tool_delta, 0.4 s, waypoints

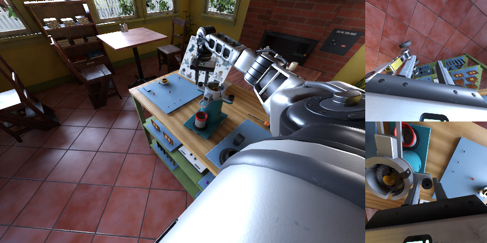R 95 361 609, 0 100 0, -95 0 30, 34. L -392 339 -2, 0 100 -1, -21 1 98, 52. Base. Head -42 47. Camera 1342, 0 73 68, 100 0 0

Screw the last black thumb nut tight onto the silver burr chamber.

R500501500500499390500 L500500500500499500499 B500500500
